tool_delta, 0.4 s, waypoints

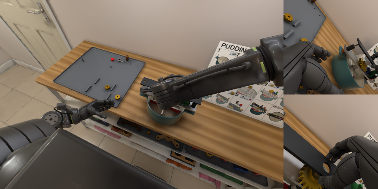R 120 416 330, 14 96 23, 41 -27 87, 35, tips 12 15 104, 19 61 105, 5 63 106, -8 36 47, -18 35 42. L -139 462 260, 99 3 -12, -10 -36 -93, 81, tips 13 10 103, 18 -89 104, 3 -90 105, -11 -90 102, -24 -88 86. Base. Camera 587, 0 81 59, 100 0 0

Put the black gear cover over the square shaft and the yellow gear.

R500499504500500500485t503526493i499488497m499485494r500499500l500500500 L500500500500500500500 B500500500
